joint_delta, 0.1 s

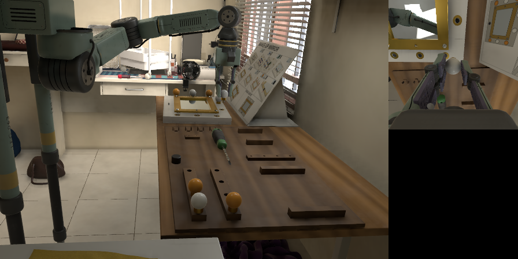R joints -77 102 78 95 77 100 69, 680 242 116, 0 -1 -100, 100 1 0, 27. Torso joints 591. Base. Camera 493 -881 366, 7 94 -33, 100 -6 5

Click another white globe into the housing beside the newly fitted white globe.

R495495513428523505586473
